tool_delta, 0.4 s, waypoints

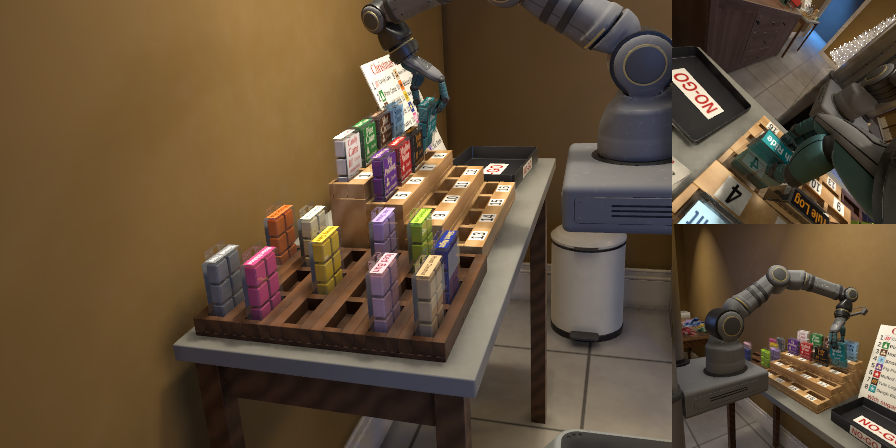R 169 264 1485, -10 99 13, 93 14 -35, 20, tips 14 24 104, 18 56 105, 4 57 105. Base. Camera 1259, -3 32 95, 100 10 0

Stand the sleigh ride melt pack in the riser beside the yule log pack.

R499500508498501500486t501512497i500492498m500496498 B500500500
